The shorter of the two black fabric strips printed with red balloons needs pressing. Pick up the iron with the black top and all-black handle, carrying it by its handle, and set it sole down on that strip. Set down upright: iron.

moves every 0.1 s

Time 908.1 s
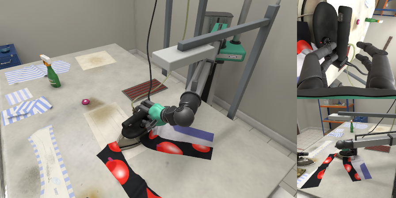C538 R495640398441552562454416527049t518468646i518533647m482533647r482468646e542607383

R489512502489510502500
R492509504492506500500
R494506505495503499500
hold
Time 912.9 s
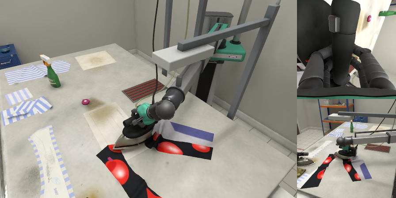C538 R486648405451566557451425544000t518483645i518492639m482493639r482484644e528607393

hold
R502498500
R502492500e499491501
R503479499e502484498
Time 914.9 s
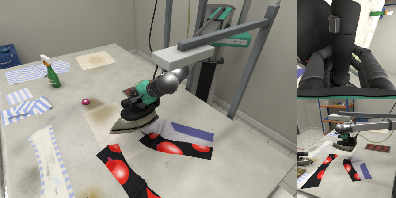C538 R486619405451567557450426545000t518483645i518493639m482493639r482484644e528578392

Re500507501
Re500507501
Re500507501
R503501501e500507501
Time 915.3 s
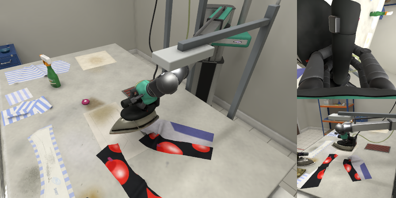C538 R487619405451567557450426545000t518483645i518493639m482493639r482484644e528578392

R505502500497499497500e501507502
R507504499497498495500e502507502
R511507497496498493500e502507502
R515510496495497490500e504507503
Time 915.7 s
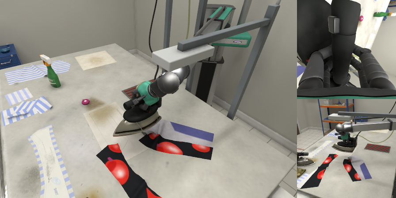C538 R489621404453570555446429545000t518483645i518492639m482493639r482484644e529578393

R519513495494496488500e505507504
R523514494493495486500i500479484e507507504
R526516492493494485500e508508504
R528516491493494484500r500535481e507508504
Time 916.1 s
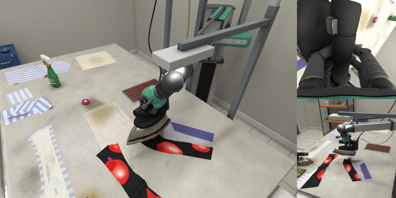C538 R500628400464581546430444544000t518484645i518493639m482493640r482484644e533577395

R529515491492494484500e507507505
R529513491492494484500m500478484e506506506
R530511492492494483500e506506505
R530510491491493484500t500525487e506506505
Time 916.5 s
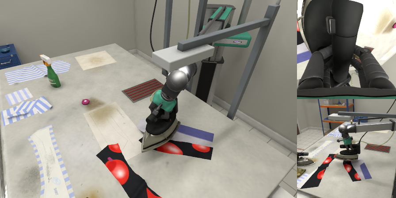C538 R512634396479591536416464541000t518484645i518493640m482494640r482485645e536578396

R531508491491493484500i500478484m500477483e506506505
R532506490492494484500e506507504
R531505490492494484500m500476482e506507503
R532504491491493484500e506507504
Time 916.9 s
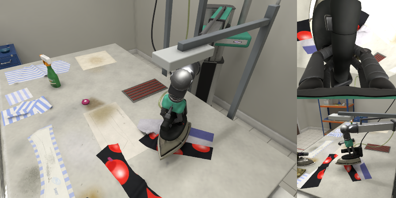C538 R526638391495597524407487534000t519484645i518493640m482495641r482485645e540578399

R532502491491493485500e506507505
R531500491491494485500r500534480e506506503
R529498492492495486500i500477483e505506503
R525496494493495488500e505506502
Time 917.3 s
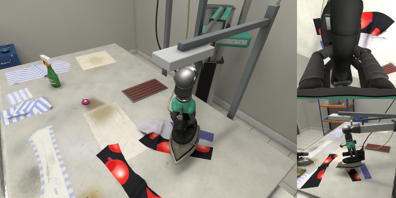C538 R540639387512598514404508526000t519484645i518493640m482495641r482486645e543578401

R520496495494496490500e504506502
R514496497495497492500
R509496498496498495500e502506500
R505496500e502506499
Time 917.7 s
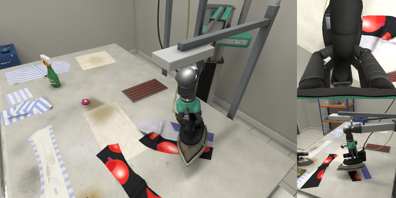C538 R546638385520598509404517521000t519484645i518493640m482495641r482486645e545578402

R502497501499500498500e501506498
hold
hold
hold
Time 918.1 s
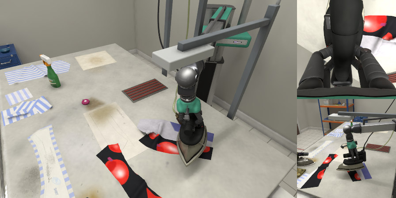C538 R546638385520597509404518521000t519485645i518493640m482495641r482486645e545578402

R500497501500500500500
Re501506498
Re500506499
Re499507499
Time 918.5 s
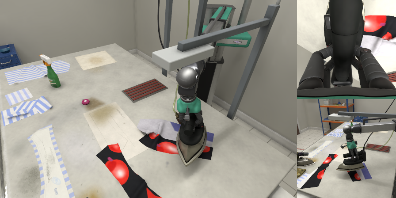C538 R546638385520598509404517521000t519485645i518493640m482496641r482486645e545578402

Re499507499
R500501501e496509498
R500509501500500499500e498513499
R499516501e499518499
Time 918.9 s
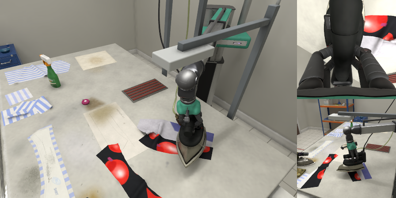C538 R546640385520598510404517521000t519485645i518493640m482496641r482486645e545580402

R500519501e499521500
R500519502e499521501
R500518502e499521500
R500517501e499520500
